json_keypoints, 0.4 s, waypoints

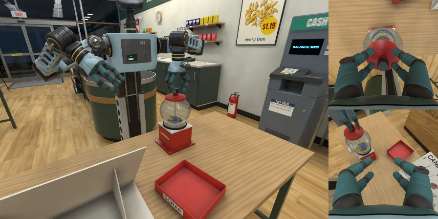R 514 -261 386, 36 64 -68, 87 -49 0, 46, tips 19 -31 131, 19 31 131, -19 31 131, -19 -31 131. L 509 26 318, -1 -1 -100, -12 -99 1, 37, tips 19 27 131, 19 -27 131, -19 -27 131, -19 27 131. Base. Camera 1100 -418 519, -78 49 -38, 53 85 -1
{"right": {"points": [470.7, -337.3, 467.4, 485.3, -244.6, 385.7, 542.3, -276.9, 385.5], "thumb": [18.6, -31.0, 131.0], "index": [18.6, 30.7, 131.0], "middle": [-18.6, 31.1, 131.0], "ring": [-18.6, -31.1, 130.7]}, "left": {"points": [509.2, 26.6, 437.9, 505.2, -2.7, 318.2, 511.9, 54.0, 317.7], "thumb": [18.6, 26.8, 131.2], "index": [18.6, -26.5, 131.2], "middle": [-18.6, -27.2, 130.8], "ring": [-18.6, 27.0, 131.0]}, "base": [0.0, 0.0, 0.000]}

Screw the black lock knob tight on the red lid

{"right": {"points": [470.7, -337.0, 467.6, 485.1, -244.3, 385.8, 542.4, -276.8, 385.6], "thumb": [18.6, -31.1, 131.0], "index": [18.6, 31.0, 131.1], "middle": [-18.6, 30.9, 131.0], "ring": [-18.6, -30.8, 130.6]}, "left": {"points": [503.6, 43.2, 437.3, 524.1, 23.5, 317.2, 481.3, 61.6, 317.4], "thumb": [18.6, 26.6, 131.2], "index": [18.6, -26.9, 131.2], "middle": [-18.6, -27.0, 130.8], "ring": [-18.6, 26.9, 131.1]}, "base": [-0.1, 0.1, 0.000]}
